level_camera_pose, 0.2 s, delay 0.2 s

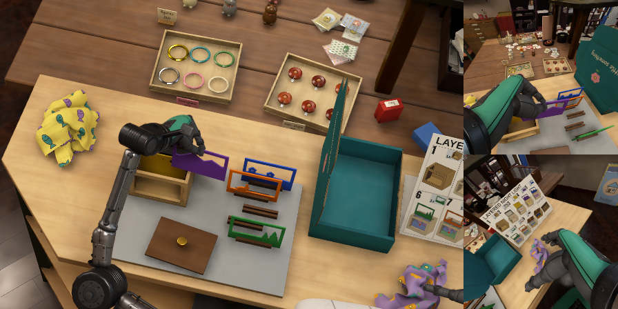R 575 1395 613, -39 65 65, 92 31 24, 96, tips 15 -12 123, 21 106 124, 4 106 125, -13 107 122, -28 104 102. L 54 1439 951, 55 83 -7, -13 0 -99, 0, tips 15 -39 125, 16 -53 126, 6 -44 67, -10 -42 59, -22 -41 54. Base. Camera 1694, 7 84 54, 100 -9 0
R644849403461565565592531524096t500500500i500500500m500500500r500500500l500500500 L514860488555583493487500401000t500500500i500500500m500500500r500500500l500500500 B500500500

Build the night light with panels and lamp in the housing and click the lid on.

L495861498553585494487500401000t501494497i501507497m500500501l501501500
